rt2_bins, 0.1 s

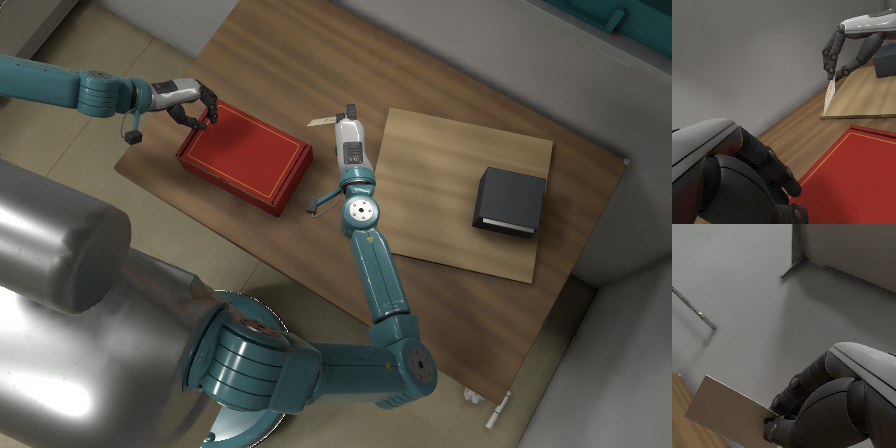R 534 -176 160, 65 30 -70, 63 29 72, 0, tips 15 43 124, 22 52 125, 5 54 125. L 438 79 146, -2 -38 -93, -86 47 -18, 8, tips 15 -35 124, 21 -58 126, 4 -58 126. Base. Camera 34 -368 1328, 25 11 -96, 38 -92 0

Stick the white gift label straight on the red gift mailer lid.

0 123 144 126 127 128 149 255 128 128 128 128 128 128 128 128 128 128 128 128 128 128 128 233 128 128 128 128 128 128 128 128 128 128 128 128
